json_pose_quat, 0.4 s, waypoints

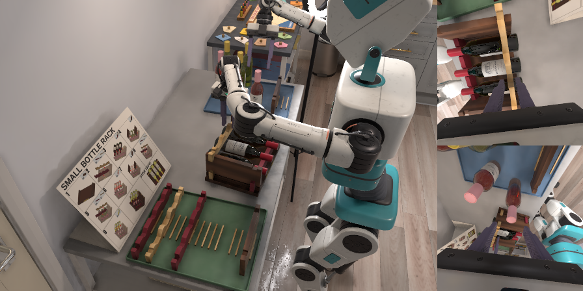R 487 -311 272, -8 54 -83, -99 -16 -1, 72. L 513 -23 163, 0 0 -100, 100 -3 0, 30. Base. Camera 132 1050 1060, 28 -69 -67, -93 -36 -1
{"right": {"position": [0.487, -0.311, 0.272], "rotation": [0.189, -0.730, 0.620, 0.217], "gripper": 0.072}, "left": {"position": [0.513, -0.023, 0.163], "rotation": [0.002, 0.718, 0.696, 0.000], "gripper": 0.030}, "base": [0.000, 0.000, 0.000]}

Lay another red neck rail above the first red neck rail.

{"left": {"position": [0.507, 0.131, 0.201], "rotation": [0.001, 0.703, 0.711, 0.000], "gripper": 0.032}}
